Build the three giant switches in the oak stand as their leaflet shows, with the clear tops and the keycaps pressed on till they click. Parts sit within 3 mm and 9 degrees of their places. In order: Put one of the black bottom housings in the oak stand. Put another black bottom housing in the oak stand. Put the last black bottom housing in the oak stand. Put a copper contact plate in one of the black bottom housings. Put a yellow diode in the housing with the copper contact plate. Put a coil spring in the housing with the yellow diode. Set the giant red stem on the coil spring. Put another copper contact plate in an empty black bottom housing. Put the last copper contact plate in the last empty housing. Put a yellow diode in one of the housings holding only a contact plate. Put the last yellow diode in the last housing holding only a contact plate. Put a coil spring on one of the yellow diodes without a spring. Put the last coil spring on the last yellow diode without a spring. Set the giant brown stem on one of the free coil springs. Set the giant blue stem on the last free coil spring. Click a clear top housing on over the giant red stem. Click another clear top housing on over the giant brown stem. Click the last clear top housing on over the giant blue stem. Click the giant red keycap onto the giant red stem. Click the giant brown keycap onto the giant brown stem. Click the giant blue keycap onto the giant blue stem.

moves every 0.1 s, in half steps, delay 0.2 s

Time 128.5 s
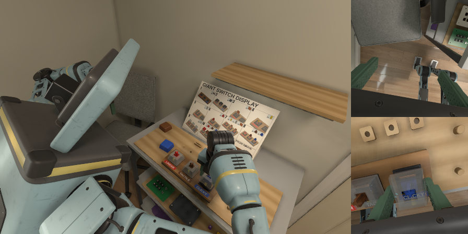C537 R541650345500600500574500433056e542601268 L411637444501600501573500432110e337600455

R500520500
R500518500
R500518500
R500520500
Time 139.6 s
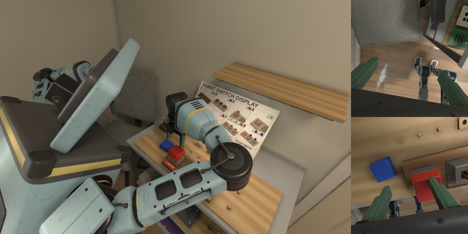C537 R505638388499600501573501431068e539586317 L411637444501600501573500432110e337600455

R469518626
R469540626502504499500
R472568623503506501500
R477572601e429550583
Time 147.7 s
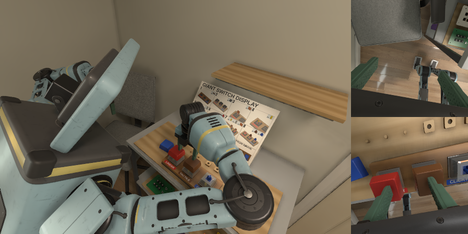C537 R517638370499600501576501435068e543589297 L411637444501600501573500432110e337600455

R429500599501492502500e462490610
R441506580503494501500e464496587
R461518552503494501500e477504554
R484540524e492516529
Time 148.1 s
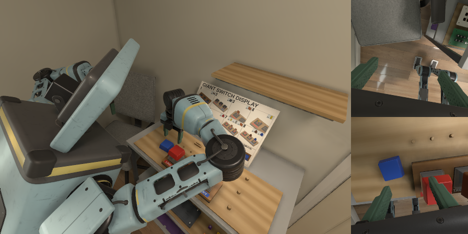C537 R502638392499600500580501441069e536585323 L411637444501600501573500432110e337600455

R496568509e502528515
R501570502500500500500e507532508
R502552499
R500526500
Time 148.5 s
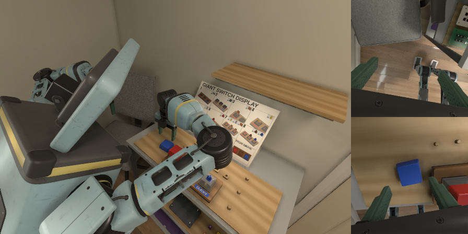C537 R496647400499600501582501443069e534588331 L411637444501600501573500432110e337600455

R499510498
hold
hold
hold
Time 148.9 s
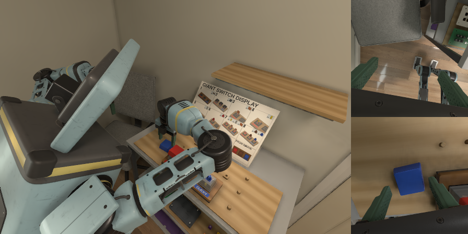C537 R496654400499600500582501443069e534592332 L411637444501600501573500432110e337600455

R500508500
R500518500
R502528499
R501532502
R500528500
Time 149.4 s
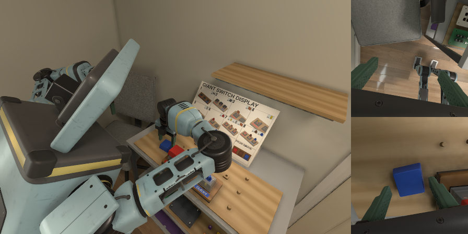C537 R496656399499600500582501443069e535593332 L411637444501600501573500432110e337600455

R500520500
R500510500
R500504500500500500476
R500502500
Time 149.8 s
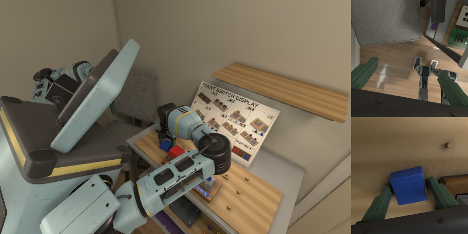C537 R496661399499600500582501443069e535596333 L411637444501600501573500432110e337600455

hold
hold
R500498500
R500490500
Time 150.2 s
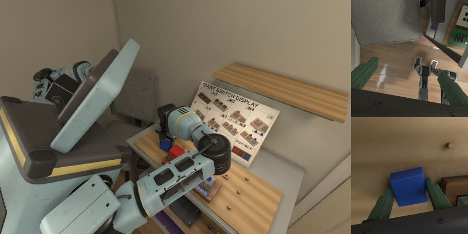C537 R496662399499600500582501443055e535596333 L411637444501600501573500432110e337600455

R500474500
R500446500e496468493
R500420500e492454491
R500406500
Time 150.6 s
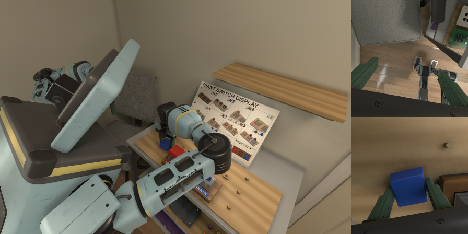C537 R496658399499600500582501443055e535595333 L411637444501600501573500432110e337600455

R501412495
R513436483
R528464464500502500500
R551486438500504500500e527494432
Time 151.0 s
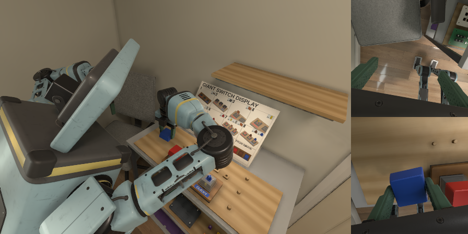C537 R497640399499600501582501443055e533586330 L411637444501600501573500432110e336600455

R568496419500506500500
R575502408498508501500
R577502407498506501500
R577500407497506499500e520518390
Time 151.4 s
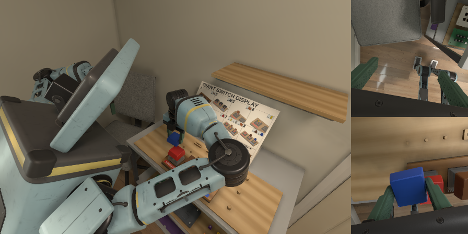C537 R508637385499600501580502440055e539585316 L411637444501600501573500432110e336600455

R577500407499506498500e511518391
R577498407499506498500e504524392
R575500408499506498500e497526399
R571502412497506499500e492528406
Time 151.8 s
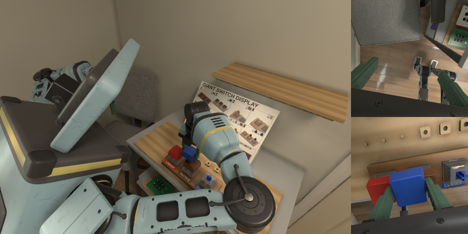C537 R525637365499600501577501436055e543589292 L411637444501600501573500432110e336600455

R565502423498506501500e489526420
R545506447
R523512472499502498500
R508520490
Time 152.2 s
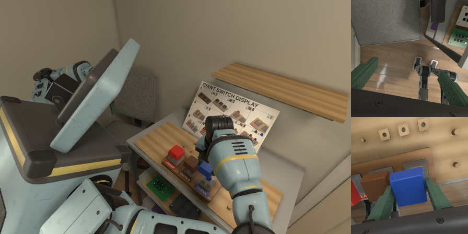C537 R540637347499600500574501433055e542595272 L411637444501600501573500432110e336600455

R502522499
R498516501
hold
R500500500
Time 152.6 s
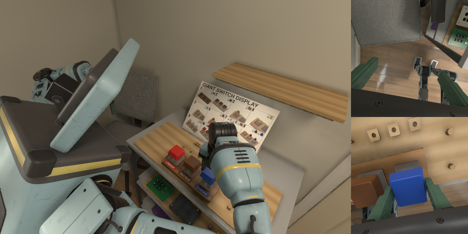C537 R541641345500600500574500433055e541598268 L411637444501600501573500432110e336600455

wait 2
R501502502
R501504502
R501512502
R500520500
R500520500
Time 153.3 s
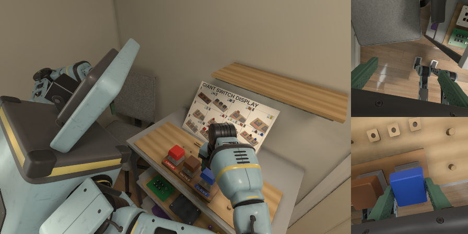C537 R541642345500600500574500433055e541598269 L411637444501600501573500432110e336600455

R500514500
R500514500
R500520500
R500526500
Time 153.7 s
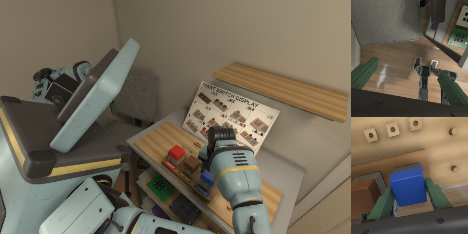C537 R541645345500600500574500433055e542599268 L411637444501600501573500432110e336600455

R500530500
hold
hold
R502520499
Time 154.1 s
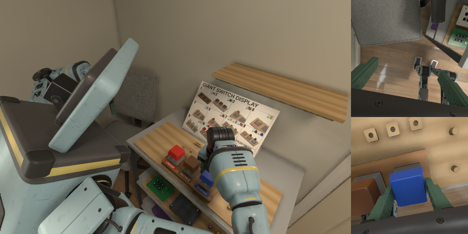C537 R541645345501600500574499433055e542600268 L411637444501600501573500432110e336600455

R502510499
R502504499
R500500500
hold
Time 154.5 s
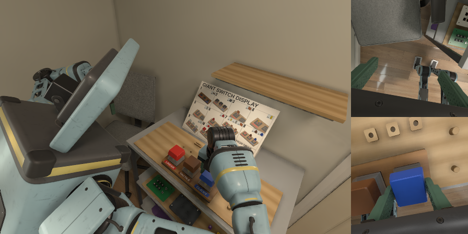C537 R541645345500600500574500433055e542600268 L411637444501600501573500432110e336600455

R500500500
hold
hold
R500500500500500500510
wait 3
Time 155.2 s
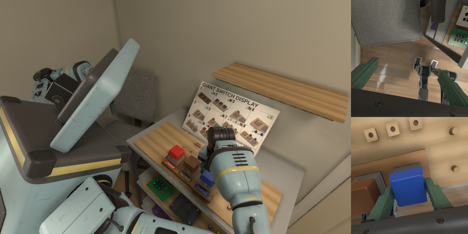C537 R541645345500600500574500433063e542600268 L411637444501600501573500432110e336600455

R500494500
R500484500
R500460500
R500432500e497472507
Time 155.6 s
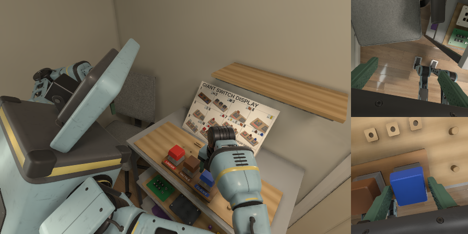C537 R541644345500600500574500433065e542600268 L411637444501600501573500432110e336600455

R488410488500500500540e493464500
R472404470500500500540
R455416450500500500540
R441440433498500501540
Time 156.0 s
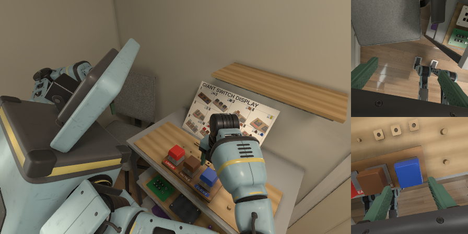C537 R540629343500600500574500433065e541595269 L411637444501600501573500432110e336600455

R443466437498500501540e489514462
R461488456498500501540
R480500479498500501527
R493502492
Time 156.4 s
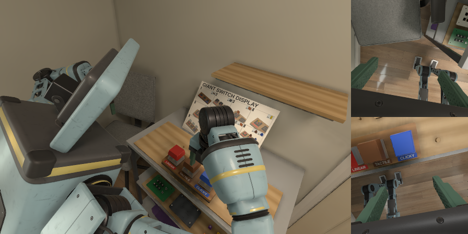C537 R529618331500600500574500433090e538594262 L411637444501600501573500432110e336600455

hold
R500500500
hold
hold
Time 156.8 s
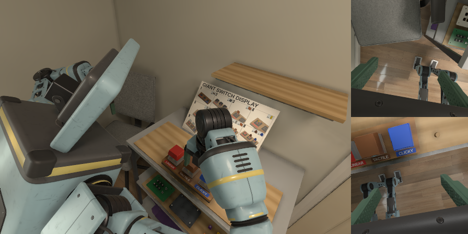C537 R527618329500600500574500433110e537595260 L411637444501600501573500432110e336600455

hold
hold
hold
hold
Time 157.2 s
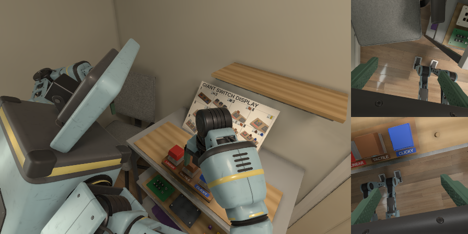C537 R527618329500600499574500433110e537595260 L411637444501600501573500432110e336600455

hold
hold
hold
hold
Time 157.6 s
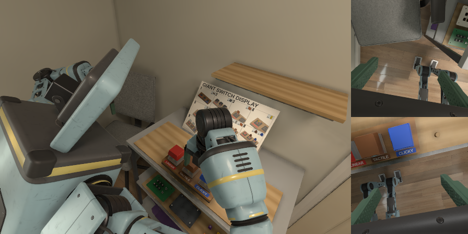C537 R527618329500600499574500433110e537595260 L411637444501600501573500432110e336600455

done
